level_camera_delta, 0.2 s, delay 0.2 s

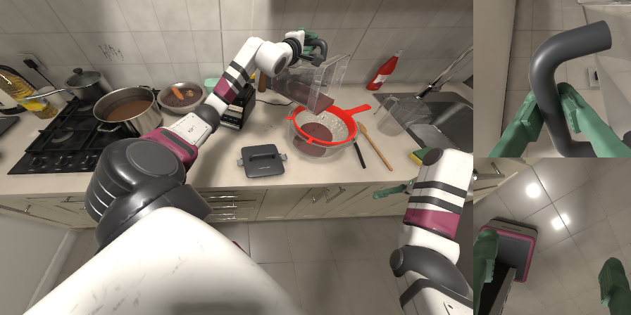R 503 493 158, 0 100 0, 73 0 -68, 100. L 241 203 598, 71 4 71, 16 96 -21, 10. Camera 582, 0 82 57, 100 0 0

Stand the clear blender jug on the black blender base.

R499499498500500500500 L492493505494501495492
